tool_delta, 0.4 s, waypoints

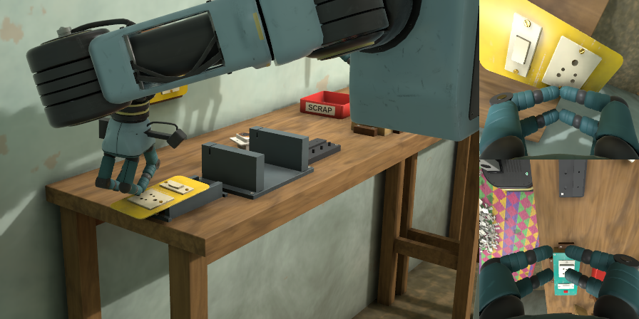R 265 290 1483, 0 100 0, -79 0 62, 14, tips 19 -15 109, 19 15 109, -19 15 109, -19 -15 110. L -175 409 1082, -7 99 9, -31 6 -95, 0, tips 19 8 109, 19 -7 109, -19 -7 109, -19 7 109. Base. Camera 434, 0 31 95, 100 0 0

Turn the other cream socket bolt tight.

R500500500500500500499t500500500i500500500m500500500r500500500 L500500500t500490492i500514487m500514486r500484486 B500500500
